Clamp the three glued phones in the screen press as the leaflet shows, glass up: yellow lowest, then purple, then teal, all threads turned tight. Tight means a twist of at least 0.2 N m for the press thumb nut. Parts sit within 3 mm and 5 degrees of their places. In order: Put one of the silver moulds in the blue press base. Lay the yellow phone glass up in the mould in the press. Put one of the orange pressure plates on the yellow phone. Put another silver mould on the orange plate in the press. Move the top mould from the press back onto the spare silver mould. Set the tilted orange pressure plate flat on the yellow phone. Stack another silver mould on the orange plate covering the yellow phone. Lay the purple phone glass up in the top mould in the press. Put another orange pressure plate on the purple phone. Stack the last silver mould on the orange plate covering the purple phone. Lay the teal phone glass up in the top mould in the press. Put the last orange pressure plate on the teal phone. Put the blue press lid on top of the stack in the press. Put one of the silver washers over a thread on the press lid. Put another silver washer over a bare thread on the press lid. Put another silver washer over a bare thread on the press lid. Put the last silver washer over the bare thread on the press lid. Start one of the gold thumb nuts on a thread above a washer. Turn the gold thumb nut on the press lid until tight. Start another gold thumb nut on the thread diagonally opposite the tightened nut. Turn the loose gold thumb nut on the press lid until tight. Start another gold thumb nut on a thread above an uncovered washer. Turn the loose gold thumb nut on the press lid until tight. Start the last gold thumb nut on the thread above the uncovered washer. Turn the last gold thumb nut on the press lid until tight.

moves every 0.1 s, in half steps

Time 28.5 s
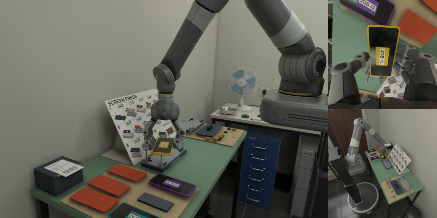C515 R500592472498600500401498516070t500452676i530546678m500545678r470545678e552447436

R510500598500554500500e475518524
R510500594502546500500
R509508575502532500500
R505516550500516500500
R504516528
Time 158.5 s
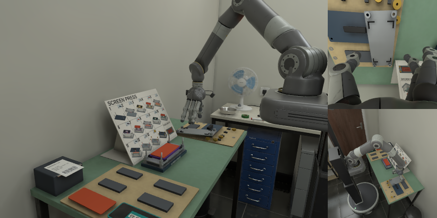C515 R547595575499600498450498414124t500426678i530611668m500573680r470611668e588449528

Rt500484498i500479510r500480510
Rt500491499
Rt500494499i500496502r500493503
Rt500496499m500501500
R500502500t500502499i500494501m500496500r500494501
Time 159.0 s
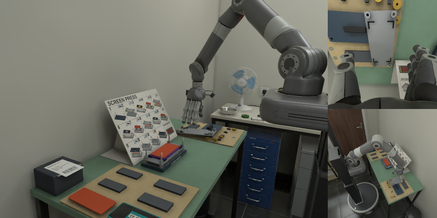C515 R547595575499600498450498414152t500408676i530590678m500590678r470591678e588449528

R498518502497496496500t500512499i500487500m500488500r500488500
R496536503495490493500r500489500
R495540505495490491500t500509499i500490499m500490499r500490499
R496534503495492493500t500508499i500489499m500490499r500489499
R498520500497494496500t500507500i500488500m500489500r500489500
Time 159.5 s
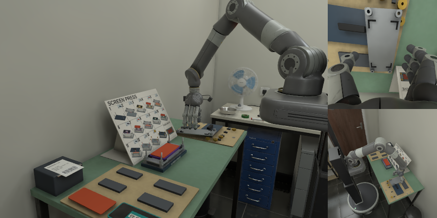C515 R546603575505600494456497410126t500423676i530571678m500572678r470572678e584457532

R500506500500498498500t500507500i500489500m500489500r500489500
Rt500507500i500494500m500495500r500495500
Rt500508500i500497500m500496500r500495500
Rt500504500m500499500r500499500
Rt500503500i500496500m500494500r500495500
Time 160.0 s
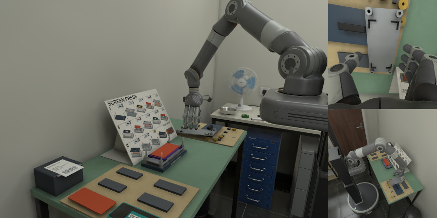C515 R546604575506600494456497410109t500431676i530563678m500564678r470564678e583458532

Rt500501500i500499500m500498500r500499500
Rt500504500i500498500m500498500r500498500
Ri500501500m500501500r500501500
hold
R500502500
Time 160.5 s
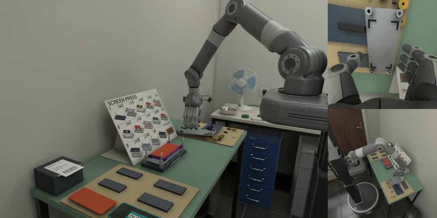C515 R546604575506600494456497410104t500435676i530562678m500562678r470562678e583458532

R500512498m500501500
R502524498
R502530498
R502530498
R502526498
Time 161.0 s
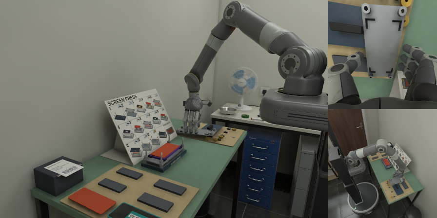C515 R546610575506600494456497410104t500435676i530562678m500562678r470562678e582462534

R502522498
R502516500
R502512500
R502510498
R500508498
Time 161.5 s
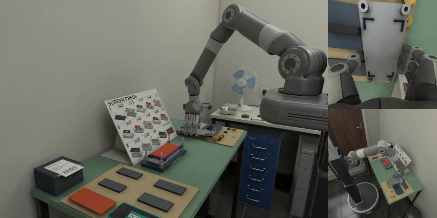C515 R547614574506600494456497410104t500435676i530562678m500562678r470562678e581465536

hold
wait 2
Rt500509500i500491500m500492500r500491500
Rt500502500i500498500m500499500r500499500
Rt500508500i500496500m500496500r500496500
Rt500513499i500495500m500495500r500495500
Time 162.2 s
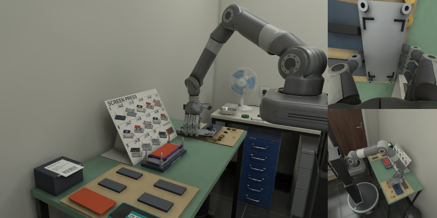C515 R547615575506600494456497410097t500439676i530558678m500559678r470559678e580465536

Rt500518499i500492500m500492500r500492500
Ri500491500
R500498500t500518499i500488500m500489500r500489500
R500496500r500488500
R500494500i500488500m500489500
R500492500t500519499
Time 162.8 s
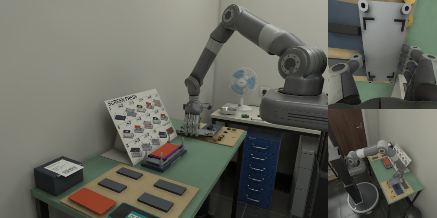C515 R547614575506600494456497410093t500441676i530557678m500557678r470557678e581465536

R500488500
R500484500
R500474500
R500458500
R497442492e504460473
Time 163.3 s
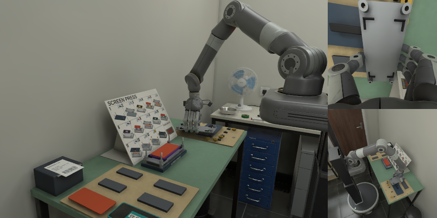C515 R547610575506600494456497410093t500441676i530557678m500557678r470557678e582460534

R491430481
R478432459500510500500
R462448435500528500500
R453468416500544500500
R448484409502554500500
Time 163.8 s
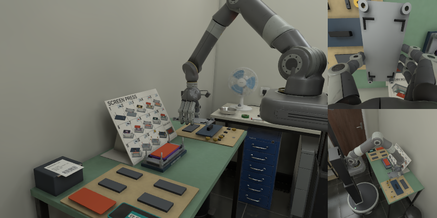C515 R539593561504600494439497421093t500441676i530557678m500557678r470557678e580447521

R448492407502562502500
R448496407502568502500
R450498406502570502500
R450498408502570502500
R450498406502572500500
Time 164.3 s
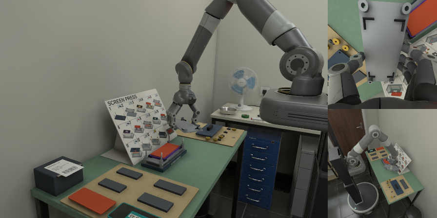C515 R524592535499600496403498474093t500441676i530557678m500557678r470557678e568441503

R448498407502572500500
R448500407502568500500
R448500405502562500500
R448500407504554499500e458504405
R450504410502546500500
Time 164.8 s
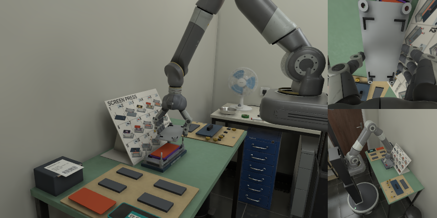C515 R510593509498600500407498537093t500441676i530557678m500557678r470557678e556441479

R459514427502532500500
R476526457500514500500
R489524481
R497510494
R500500498500500500500
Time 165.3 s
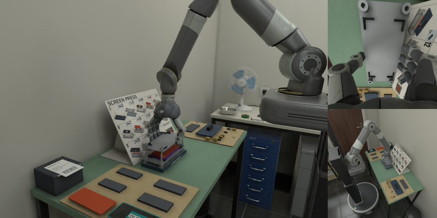C515 R503598497498600501414498550093t500441676i530557678m500557678r470557678e550445471

hold
hold
hold
hold
hold
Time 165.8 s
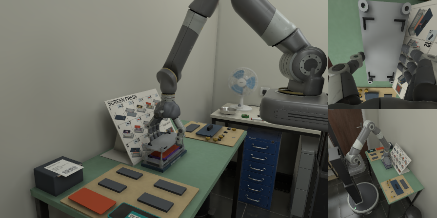C515 R503598497499600501414498551093t500441676i530557678m500557678r470557678e550445470

R500500502500502502500
R500502502
R502504500
R502506500
R500508500
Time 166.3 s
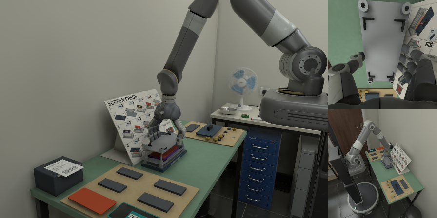C515 R503599497498600501414498551093t500441676i530557678m500557678r470557678e549445471

R500510500
R500510500
R500510500
R500508500
R500508500
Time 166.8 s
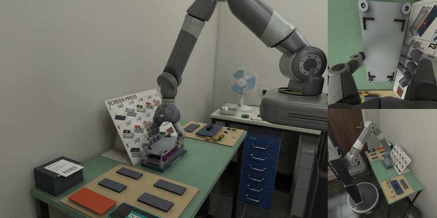C515 R503602497498600501414498551093t500441676i530557678m500557678r470557678e548447472

R500510500
R500510500
R500508500
R502508500
R502510500
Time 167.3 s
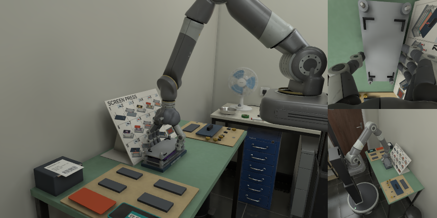C515 R503605497498600501414498551093t500441676i530557678m500557678r470557678e546449473

R500510500
R500510500
R500508500
R500504500
hold
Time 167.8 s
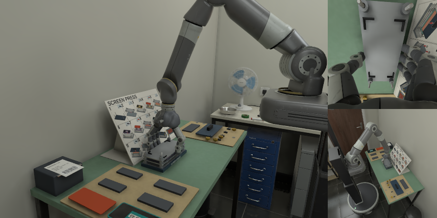C515 R503608497498600501414498551093t500441676i530557678m500557678r470557678e545451473

R502500500
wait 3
Rt500512500i500493500m500494500r500494500
Rt500502500i500499500m500499500r500499500
Rt500499500i500501500m500501500r500501500
Rt500498500i500503500m500503500r500503500
Rt500497500i500504500m500504500r500504500
Rt500496500i500504500m500504500r500504500
hold
hold
Rt500499500
hold
hold
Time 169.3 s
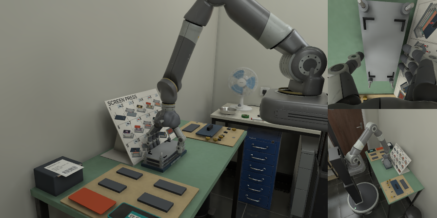C515 R503608497498600501414498551103t500436676i530562678m500562678r470562678e545451473

R500498500
R500488500
R500466500
R499444490500498500500
R493426469500492500500
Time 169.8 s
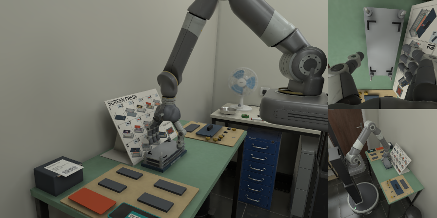C515 R503599496497600501413497550104t500435676i530562678m500562678r470562678e548446471

R488430443500482500500
R482456416500470498500
R477482400500460498500
R474496395500454498500
R476500394500452498500
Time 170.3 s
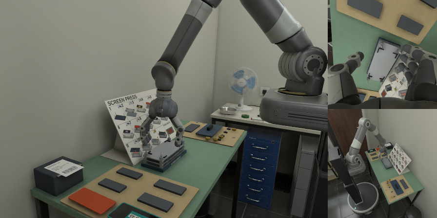C515 R497590470498600500402498517104t500435676i530562678m500562678r470562678e554440459

R476500392500446500500
R476500392500444500500
R476500394500442500500
R476500394500442500500
R476500394500442500500e490516461
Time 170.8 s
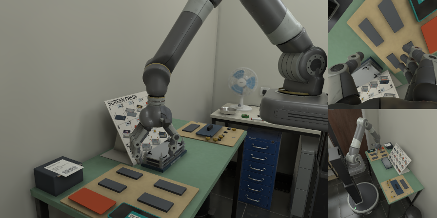C515 R491590441498600500407498463104t500435676i530562678m500562678r470562678e552442449

R476500392500444500500e488520459
R476500392500446500500e487522464
R476500394498450500500e487524466
R477502396498454500500e485528464
R477506396500458500500
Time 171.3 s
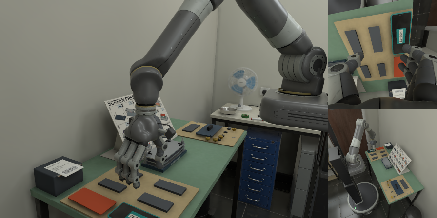C515 R484591411499600499436499423104t500435676i530562678m500562678r470562678e548449438

R477510396500466500500
R481518412500476502500
R487524439498488502500
R491522467
R496512488
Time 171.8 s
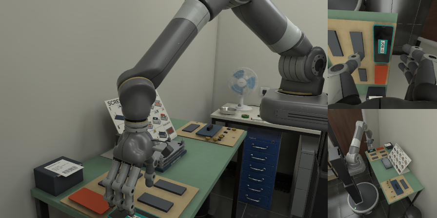C515 R480596393499600499449499414104t500435676i530562678m500562678r470562678e544459429

hold
hold
hold
R500500500
hold
hold
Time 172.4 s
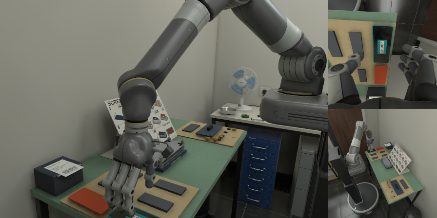C515 R480596393499600499449498414104t500435676i530562678m500562678r470562678e544459429

R500514500t500503500i500497500m500498500r500498500
R500528500t500511500i500489500m500490500r500489500
R500534500t500512500i500488500m500488500r500488500
R500532500i500495500m500490500r500490500
R500532500t500506500i500496500
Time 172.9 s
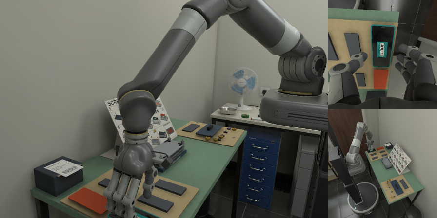C515 R480604393499600499449499414082t500446676i530552678m500551678r470551678e542464427

R500532500t500496500m500499500r500499500
R502532500t500507499i500491499m500493499r500493499
R500530500t500503500i500499500m500498500r500498500
R500524500t500511499i500496500m500495500r500495500
R500518500t500499500i500503500m500503500r500503500
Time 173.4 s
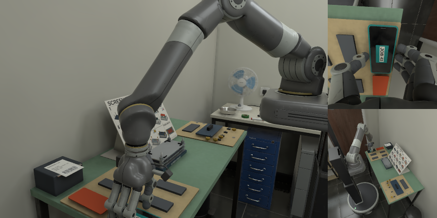C515 R480612392499600499449498414071t500452676i530547678m500546678r470546678e539469426

R500516500t500498500i500502500
R502514502m500503500r500503500
R500508500t500497500
R500504500
R500502500t500499500
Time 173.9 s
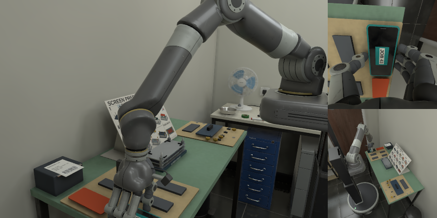C515 R480615392499600499449498414078t500448676i530549678m500549678r470549678e538471426

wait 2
Rt500504500i500496500m500496500r500496500
Rt500505500i500495500m500495500r500495500
Rt500505500i500495500m500495500r500495500
Rt500499500i500495500m500495500r500495500
Rt500503500i500499500m500499500r500499500
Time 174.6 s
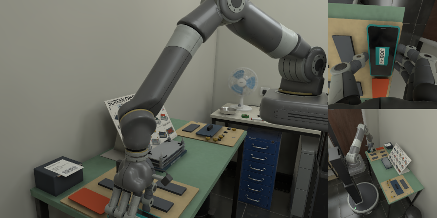C515 R480615392499600499449498414072t500450676i530545678m500545678r470545678e538471426

Rt500508499i500498500m500498500r500498500
Rt500513499i500497500m500497500r500496500
Ri500496500m500496500
Rt500512498i500494499m500494499r500494499
Ri500493499m500493499r500493499
hold
R500496500
R500492502
R500486502
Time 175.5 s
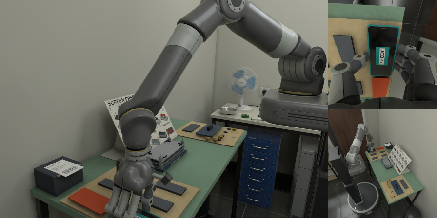C515 R480614393499600499449498414070t500452675i530545678m500545678r470545678e538471426

R502478500
R502468500
R500456502
R501440510
R505430523500502500500
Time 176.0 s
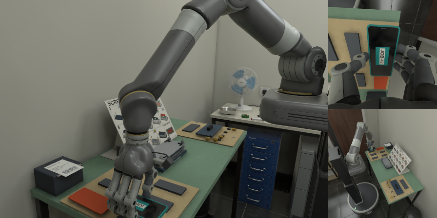C515 R481602394499600499449498414070t500452675i530545678m500545678r470545678e541463428

R511438551500512498500
R518452578500522498500
R520470594500532500500
R520484598502538500500
R522494598502544498500
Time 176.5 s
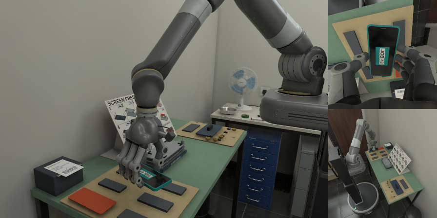C515 R486592417498600499427498432070t500452675i530545678m500545678r470545678e548450439

R522498598500548498500
R522500598500550498500
R521498600500552500500e511484523
R520500598502554500500e511484523
R522498598502556498500e508486527
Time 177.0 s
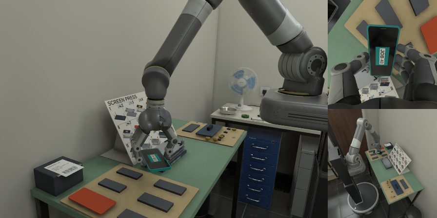C515 R491592442498600500404498471070t500452675i530545678m500545678r470545678e551444447

R523498600500554498500e506488529
R523498600500552500500
R522500598502552500500
R520500598502550500500
R520498598500546500500
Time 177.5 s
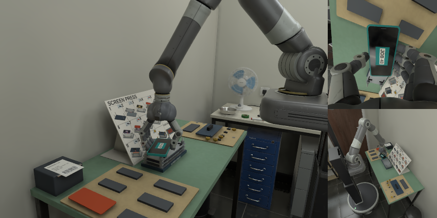C515 R497593472499600501404499527070t500452675i530545678m500545678r470545678e552442456

R523498600500542500500
R522500596502534500500
R519504586502528500500
R513512563500516500500
R510518539500506500500
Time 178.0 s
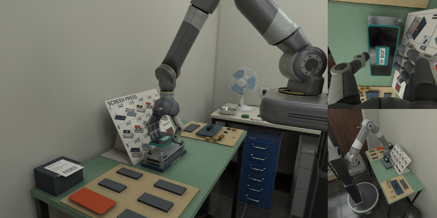C515 R502595495499600501414499551070t500452675i530545678m500545678r470545678e552443467

R505514518
hold
hold
hold
hold
hold
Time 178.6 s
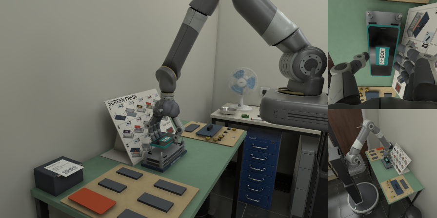C515 R503596496499600501414499551070t500452675i530545678m500545678r470545678e550444469

R500498500500502500500
hold
hold
R500512500
R500524500500500502500
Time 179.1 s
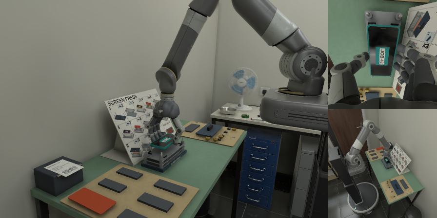C515 R503598496499600501414498551070t500452675i530545678m500545678r470545678e550444469

R500528500
R500524500
R500518500
R500514500
R500508500
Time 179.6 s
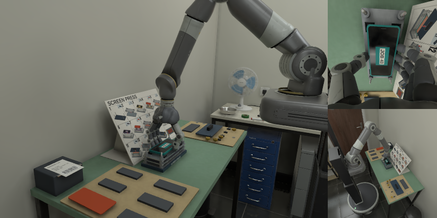C515 R502604496498600501414498551070t500452675i530545678m500545678r470545678e546448471

R502506500
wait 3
Rt500509499i500495499m500495499r500495499
Rt500503500i500498500m500498500r500498500
Rt500499500i500501500m500501500r500501500
Rt500498500i500502500m500502500r500502500
Rt500497500i500504500m500504500r500504500
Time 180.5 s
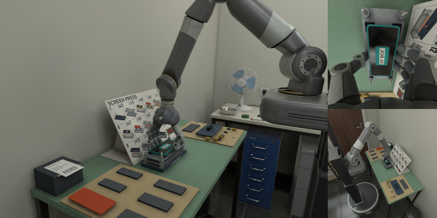C515 R502604496498600501414498551073t500450676i530546678m500546678r470546678e546449471

Rt500496500i500505500m500505500r500505500
Ri500505500m500505500r500505500
hold
hold
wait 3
R500494500
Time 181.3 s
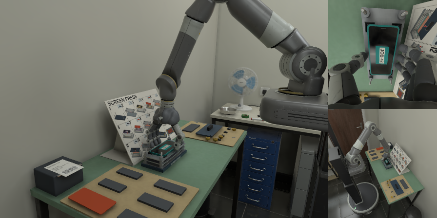C515 R502604496498600501414498551082t500446676i530552678m500552678r470552678e546449471

R500474498
R495454493500498500500
R480442471500492500500
R462442449500482500500
R447462431500470500500
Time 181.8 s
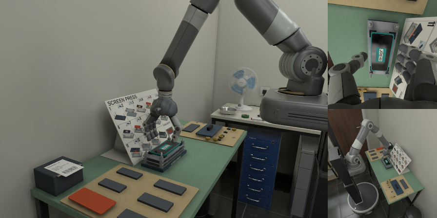C515 R498592490497600501411497545082t500446676i530552678m500552678r470552678e552442465

R440486420500462498500
R437498416500454498500
R437500416500448500500
R437500416500446500500
R437500416500444500500
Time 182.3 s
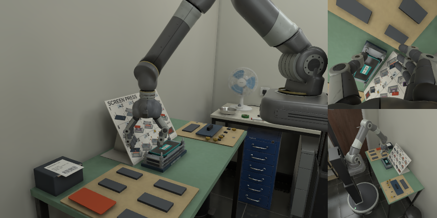C515 R481590467498600500400498501082t500446676i530552678m500552678r470552678e547447457

R437500416500442500500e476530475
R437500416500440500500e474534475
R437500416498440500500e473538480
R437500418498444502500
R439502418500446502500
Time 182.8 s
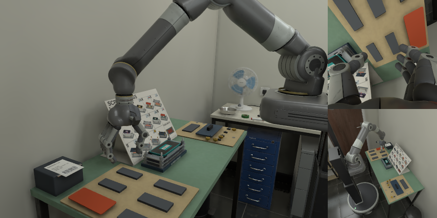C515 R463590443499600499415499447082t500446676i530552678m500552678r470552678e539457451

R439504416500448500500
R437510418500454500500
R438520420498462502500
R447536427498472502500
R455548440500482502500
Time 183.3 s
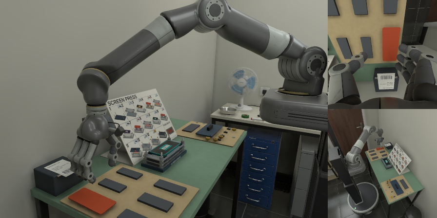C515 R447595421500600499444499417083t500446676i530552678m500552678r470552678e530477443

R472550462500492502500
R487544484
R495524497498500502500
hold
hold
